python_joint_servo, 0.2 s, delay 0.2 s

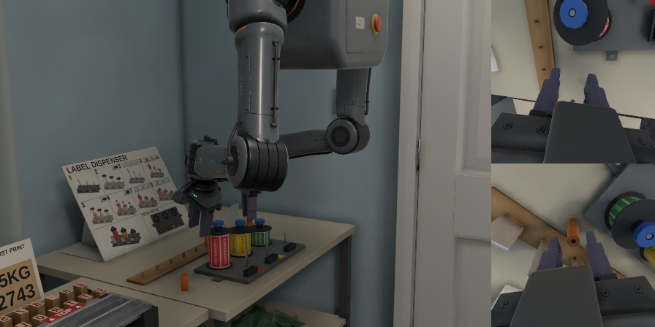R joints -6 -4 2 90 32 -84 96, 382 -274 860, 0 1 -100, -76 65 0, 36. L joints -16 22 -31 114 -22 -65 -46, 313 84 921, 30 -23 -93, -91 23 -35, 36. Torso joints 631. Base. Camera -547 1247 1347, 52 -84 -18, -85 -52 -2
right.servo_j([-0.096, -0.067, 0.032, 1.576, 0.559, -1.462, 1.678])
right.gripper.move(0.036)
left.servo_j([-0.277, 0.384, -0.540, 1.987, -0.387, -1.127, -0.799])
left.gripper.move(0.036)
torso.move(0.631)
base.move(0.000, 0.000, 0.000)

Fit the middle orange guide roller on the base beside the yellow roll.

right.servo_j([-0.097, -0.066, 0.030, 1.577, 0.560, -1.460, 1.681])
left.servo_j([-0.432, 0.187, -0.115, 1.903, -0.697, -0.952, -0.423])
